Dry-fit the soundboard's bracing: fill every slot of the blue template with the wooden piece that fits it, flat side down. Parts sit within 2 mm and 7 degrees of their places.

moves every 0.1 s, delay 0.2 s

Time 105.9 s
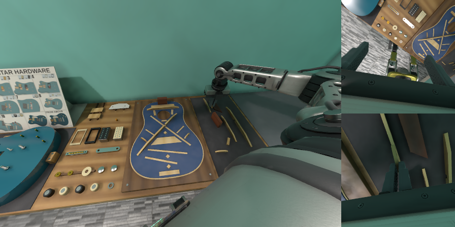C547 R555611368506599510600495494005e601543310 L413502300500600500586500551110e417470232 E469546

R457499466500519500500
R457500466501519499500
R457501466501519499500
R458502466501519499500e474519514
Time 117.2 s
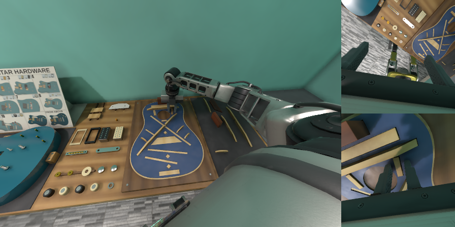C547 R503617366500600500600500497025e563562326 L413502300500600500586500551110e417470232 E469546

R527476506500498500500
R543482510500496500500
R552488512500496500500
R553494512499495500500
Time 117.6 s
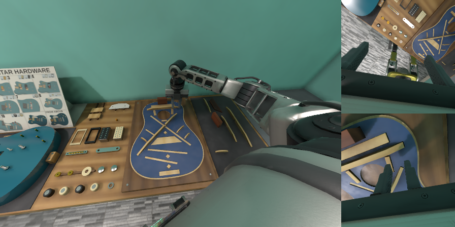C547 R516607369500600501600500501025e572557325 L413502300500600500586500551110e417470232 E469546

R553498512499495500500
R554501513500496500500
R554504513500496499500
R554506512500495499500
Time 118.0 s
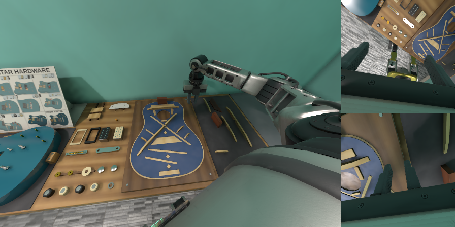C547 R537607373499600500600501507025e586552320 L413502300500600500586500551110e417470232 E469546

R553509512500495500500
R552512512500496500500
R546516511500497500500
R538519509500497500500
